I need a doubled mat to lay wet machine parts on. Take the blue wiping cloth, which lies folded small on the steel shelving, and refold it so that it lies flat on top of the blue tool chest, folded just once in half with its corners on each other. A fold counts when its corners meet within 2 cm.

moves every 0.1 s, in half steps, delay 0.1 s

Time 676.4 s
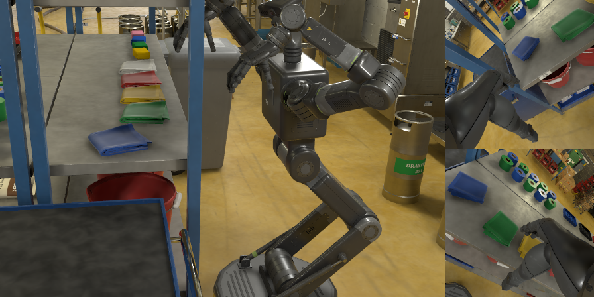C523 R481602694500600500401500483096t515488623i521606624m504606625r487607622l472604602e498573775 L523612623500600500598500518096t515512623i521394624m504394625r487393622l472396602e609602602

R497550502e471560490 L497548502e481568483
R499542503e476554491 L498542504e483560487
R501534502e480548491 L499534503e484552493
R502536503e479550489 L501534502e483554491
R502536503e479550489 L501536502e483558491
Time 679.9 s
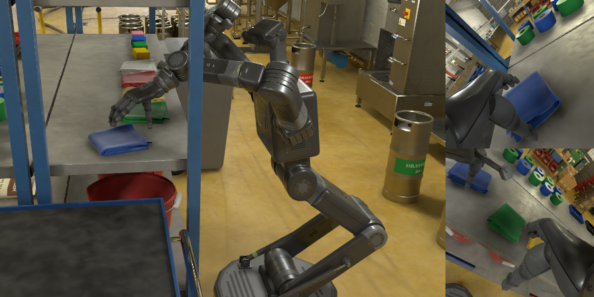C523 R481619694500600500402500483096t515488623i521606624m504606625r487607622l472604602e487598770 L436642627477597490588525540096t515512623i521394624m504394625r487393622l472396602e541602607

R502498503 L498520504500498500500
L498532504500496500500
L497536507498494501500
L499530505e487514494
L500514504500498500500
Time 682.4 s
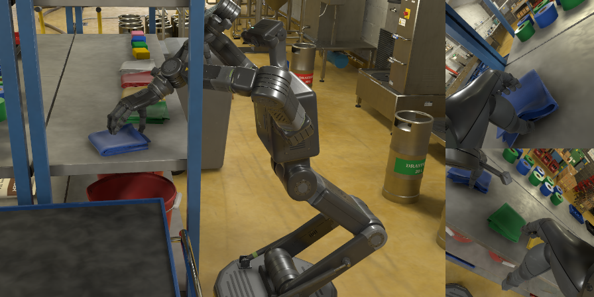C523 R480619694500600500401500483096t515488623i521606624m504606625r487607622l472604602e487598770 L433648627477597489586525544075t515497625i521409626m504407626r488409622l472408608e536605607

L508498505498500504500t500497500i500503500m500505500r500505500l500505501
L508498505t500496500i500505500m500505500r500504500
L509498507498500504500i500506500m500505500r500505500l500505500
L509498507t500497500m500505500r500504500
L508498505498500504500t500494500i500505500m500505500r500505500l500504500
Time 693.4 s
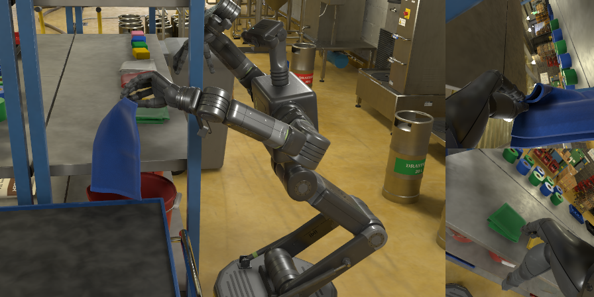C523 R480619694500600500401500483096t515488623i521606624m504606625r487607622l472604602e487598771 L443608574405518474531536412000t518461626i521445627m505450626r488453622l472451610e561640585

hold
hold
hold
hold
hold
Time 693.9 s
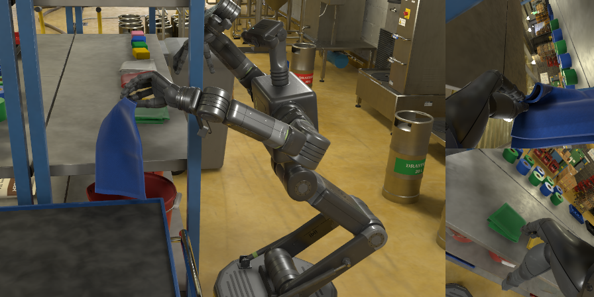C523 R480619694500600500401500483096t515488623i521606624m504606625r487607622l472604602e487598771 L443608574405518474531536412000t518461626i521445627m505450626r488453622l472451610e561640585

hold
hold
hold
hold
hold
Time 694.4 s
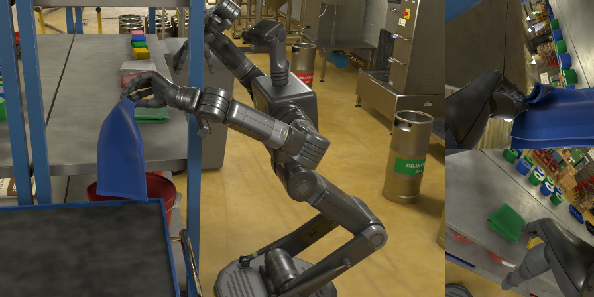C523 R480619694500600500401500483096t515488623i521606624m504606625r487607622l472604602e487598771 L443608574405518474531536412000t518461626i521445627m505450626r488453622l472451610e561640585

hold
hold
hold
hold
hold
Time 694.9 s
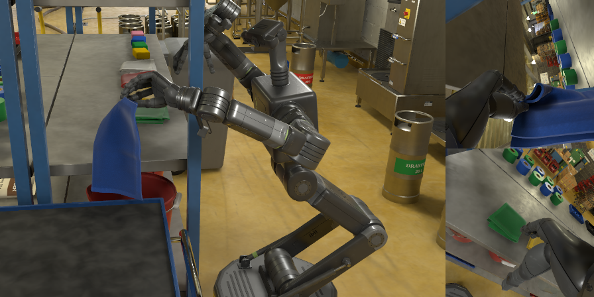C523 R480619694500600500401500483096t515488623i521606624m504606625r487607622l472604602e487598771 L443608574405518474531536412000t518461626i521445627m505450626r488453622l472451610e561640585

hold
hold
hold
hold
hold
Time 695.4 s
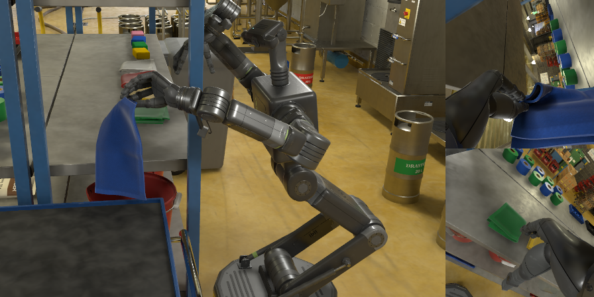C523 R480619694500600500401500483096t515488623i521606624m504606625r487607622l472604602e487598771 L443608574405518474531536412000t518461626i521445627m505450626r488453622l472451610e561640585

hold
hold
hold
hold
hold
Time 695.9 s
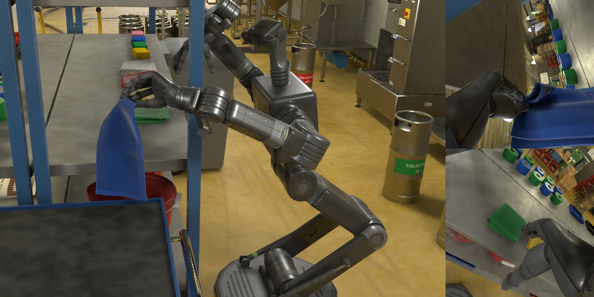C523 R480619694500600500401500483096t515488623i521606624m504606625r487607622l472604602e487598771 L443608574405518474531536412000t518461626i521445627m505450626r488453622l472451610e561640585

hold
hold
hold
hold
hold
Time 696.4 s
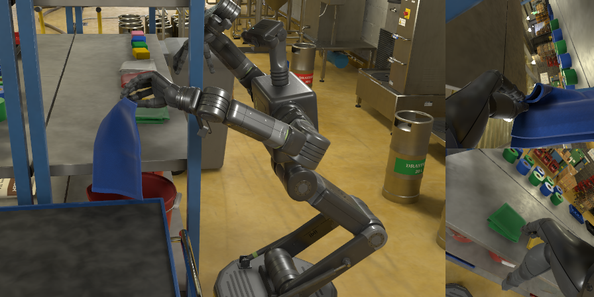C523 R480619694500600500401500483096t515488623i521606624m504606625r487607622l472604602e487598771 L443608574405518474531536412000t518461626i521445627m505450626r488453622l472451610e561640585

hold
L503524498502498499500
L504550491505492497500
L506550475512486497500
L509534464519484496500
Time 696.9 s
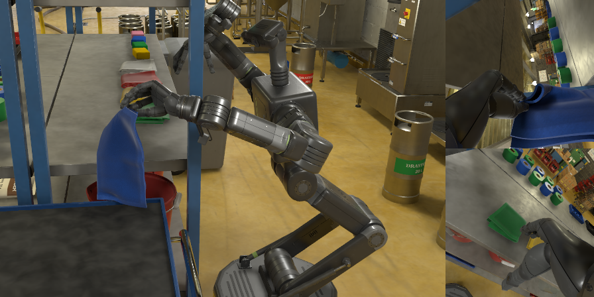C523 R480619694500600500401500483096t515488623i521606624m504606625r487607622l472604602e487598771 L443615572407520471535538414000t518461626i521445627m505450626r488453622l472451610e563642585

L512522453525480495500
L512514449527476495500
L510510447527476495500
L510510447527476495500
L510508450530476496500
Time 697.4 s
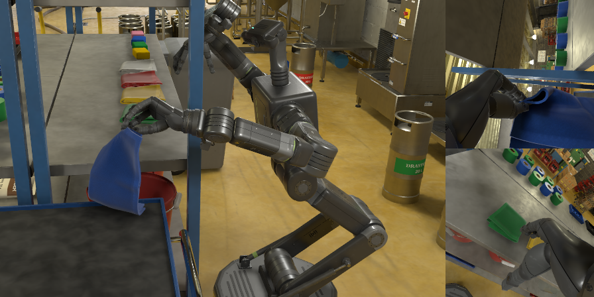C523 R480619694500600500401500483096t515488623i521606624m504606625r487607622l472604602e487598771 L446621558415532459552554434000t517461626i521446627m505450626r488453622l472451610e566645584

L509506453530476496500
L508506455529478494500
L507506454529478494500
L507510454529476494500
L508512455530476496500
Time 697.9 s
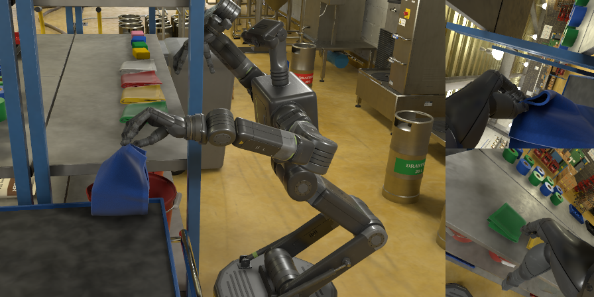C523 R480619694500600500401500483096t515488623i521606624m504606625r487607622l472604602e487598771 L448625544426549453566566464000t517462626i521446627m505450626r488453622l472451610e566643584

L509516457531476498500
L509522457531474500500e493492500
L508526458529474501500e497496502
L506528459529474501500e492490502
L507528461529474501500
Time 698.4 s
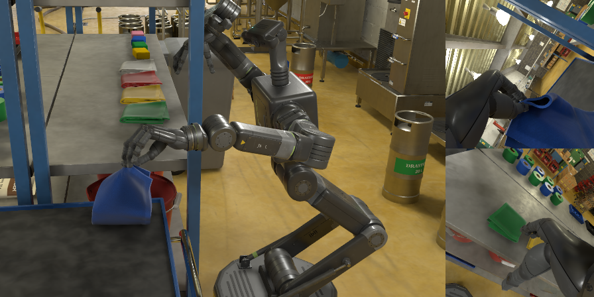C523 R480619694500600500401500483096t515488623i521606624m504606625r487607622l472604602e487598771 L450632531437563454571570499000t517462626i521446627m505449626r488453622l472451610e565640585

L507528461529474501500
L507528461529476501500
L507530461527474502500
L508536458526472505500
L508542455524470509500
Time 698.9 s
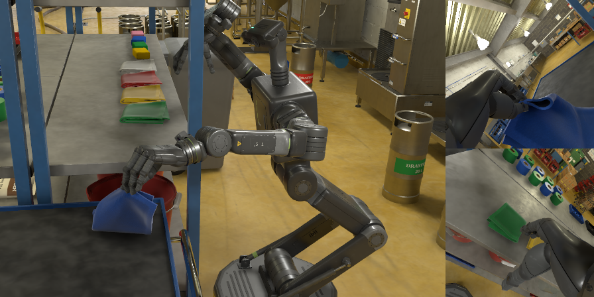C523 R480619694500600500401500483096t515488623i521606624m504606625r487607622l472604602e487598771 L451641520447573458566567533000t516462626i521446627m505449626r488453622l472451610e561636586

L507546454522470510500
L507546454521470508500
L508546455520472509500
L509544460517474509500
L508542467510478506500
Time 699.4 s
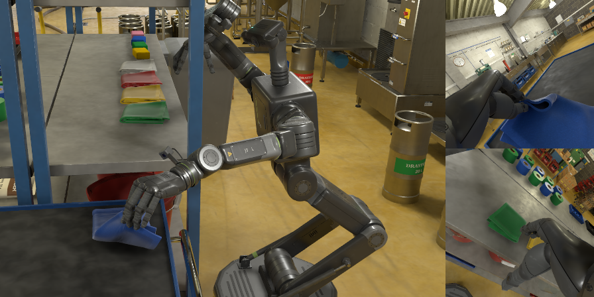C523 R480619694500600500401500483096t515488623i521606624m504606625r487607622l472604602e487598771 L453655507452578460548562562000t516462626i521446627m505449626r488453622l472451610e553635587

L507540473505480504500
L507542473502482503500t504461480
L506538475502484503500
L505524485
hold
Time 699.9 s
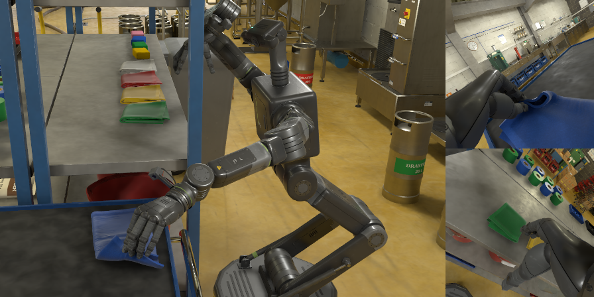C523 R480619694500600500401500483096t515488623i521606624m504606625r487607622l472604602e487598771 L455667499456578456535560571000t515462626i521447627m504449626r488453622l472451610e546638587

hold
L503494505500498500500
L502496503
hold
hold
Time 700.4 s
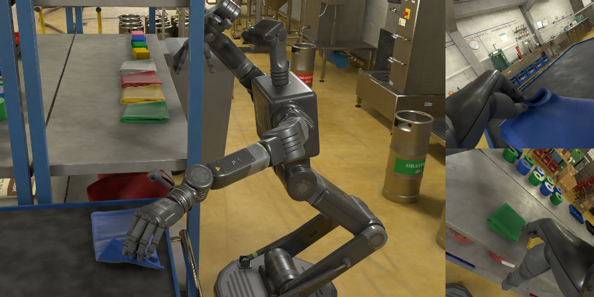C523 R480619694500600500401500483096t515488623i521606624m504606625r487607622l472604602e487598771 L455667498456578455535560572000t515462626i521447627m504449626r488453622l472451610e545639588

hold
Lm500510495
Lt503471487i498516493m500506496r500496500l500497500
Lt501489495i499504497m500498498r500491500l499494500
Lt500503499i501495499m501492500l500491500
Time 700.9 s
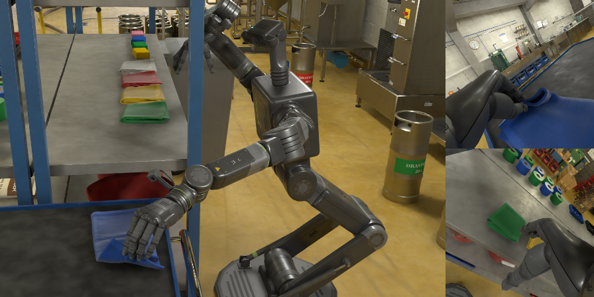C523 R480619694500600500401500483096t515488623i521606624m504606625r487607622l472604602e487598771 L455667498456578455535560572000t514461626i519445627m503448625r488451622l472449609e545639588

Lt501505499i502493500m501493500r500490500l500491500
Lt500506500i501496499m500494501r500494500
Li500499499l500496500
Lt500501500i500501499m500499500
Lt500502500i500498500m500498500r500497500l500496500
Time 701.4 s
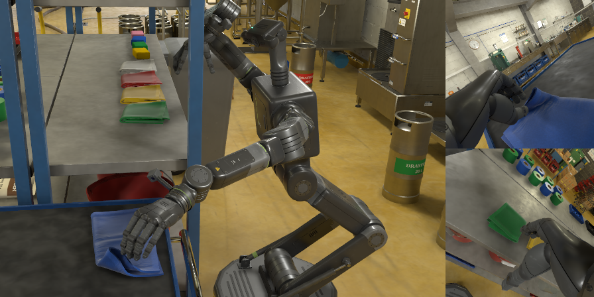C523 R480619694500600500401500483096t515488623i521606624m504606625r487607622l472604602e487598771 L455667498457578455535560572012t515467625i521440625m504439626r488440622l472439609e545639588

Lt500504500i500496500m500496500r500495500l500495500
hold
hold
Lt500502500i500498500m500498500r500498500l500498500
Lt500505500i500495500m500495500r500495500l500494500
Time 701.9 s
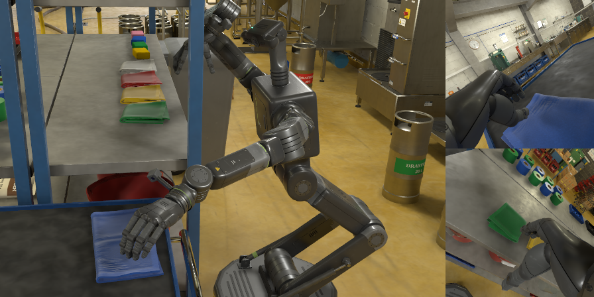C523 R480619694500600500401500483096t515488623i521606624m504606625r487607622l472604602e487598771 L455667498457578455535560572020t515471625i521436625m504435626r488435622l472434609e545639588

Lr500495500
hold
hold
hold
L503492505
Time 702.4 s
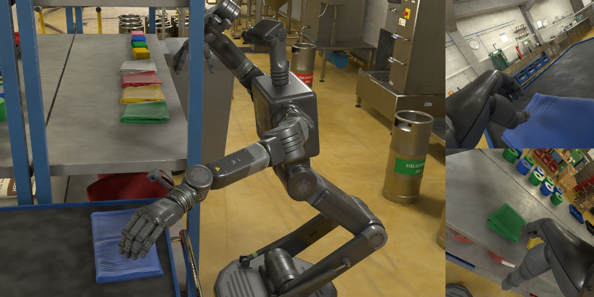C523 R480619694500600500401500483096t515488623i521606624m504606625r487607622l472604602e487598771 L455667498457578455535560572029t515475625i521431625m504431626r488430622l472428609e545639588

L505470504500502500500
L506448506502504499500
L507436512502506499500
L513438518502506499500
L524438540505510497500
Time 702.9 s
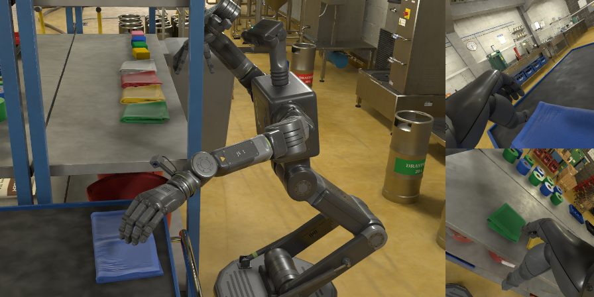C523 R480619694500600500401500483096t515488623i521606624m504606625r487607622l472604602e487598771 L456655500455579458538559571029t515475625i521431625m504431626r488430622l472428609e547634588

L534438561508514493500
L542440578509516492500
L543444584510516494500
L542444587512516493500
L542444587511516491500e546528496
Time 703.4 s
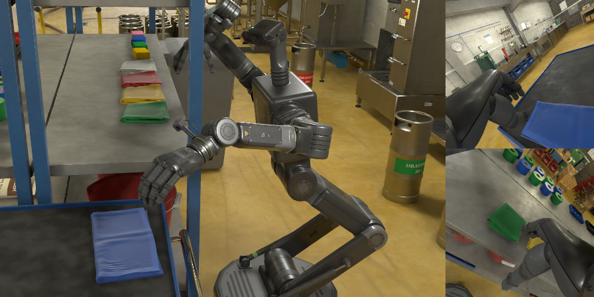C523 R481619694500600500401500483096t515488623i521606624m504606625r487607622l472604602e487598771 L465642517455584469549552570029t515475625i521431625m504431626r488430622l472428609e563634586

L543444588511516491500e532528495
L544444586512516493500
L544444586512516493500
L540448579511516491500
L525466550
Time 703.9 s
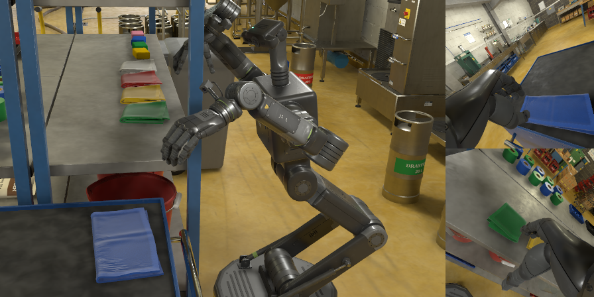C523 R480619694500600500401500483096t515488623i521606624m504606625r487607622l472604602e487598771 L476628540458589484562541566029t515475625i521431625m504431626r488430622l472428609e572640585

L510486520
L502498503
hold
hold
hold
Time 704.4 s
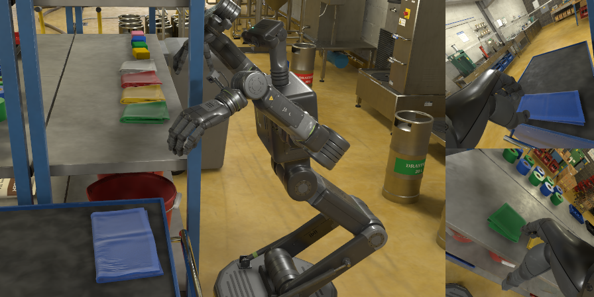C523 R480619694500600500401500483096t515488623i521606624m504606625r487607622l472604602e487598771 L478625544459590487565539565029t515475625i521431625m504431626r488430622l472428609e573639586

hold
L500496504
hold
hold
hold
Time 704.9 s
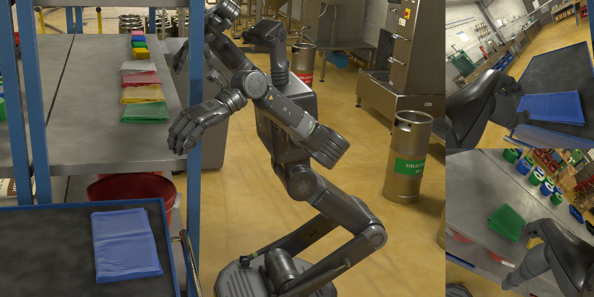C523 R481619694500600500401500483096t515488623i521606624m504606625r487607622l472604602e487598771 L478625544459590487565539565029t515475625i521431625m504431626r488430622l472428609e573639586

hold
hold
hold
hold
hold
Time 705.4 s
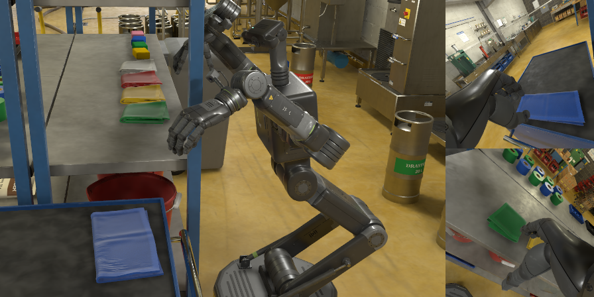C523 R481619694500600500401500483096t515488623i521606624m504606625r487607622l472604602e487598771 L478625544459590487565539565029t515475625i521431625m504431626r488430622l472428609e573639586

hold
hold
hold
hold
hold
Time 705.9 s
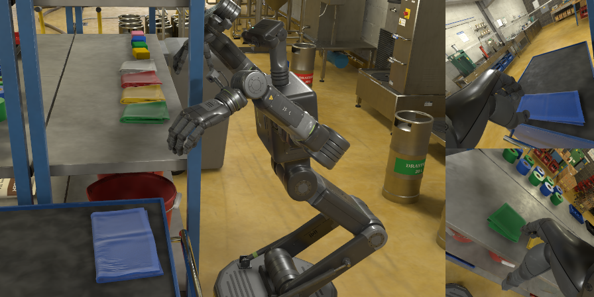C523 R481619694500600500401500483096t515488623i521606624m504606625r487607622l472604602e487598771 L478625544459590487565539565029t515475625i521431625m504431626r488430622l472428609e573639586

hold
hold
hold
hold
hold
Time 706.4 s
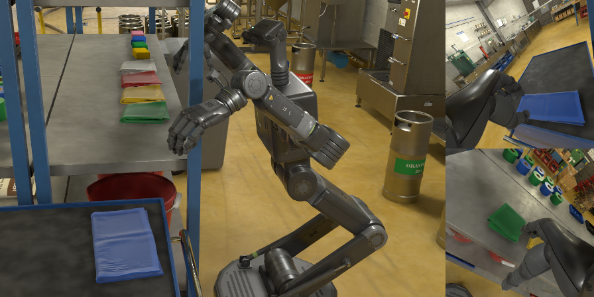C523 R481619694500600500401500483096t515488623i521606624m504606625r487607622l472604602e487598771 L478625544459590487565539565029t515475625i521431625m504431626r488430622l472428609e573639586

done
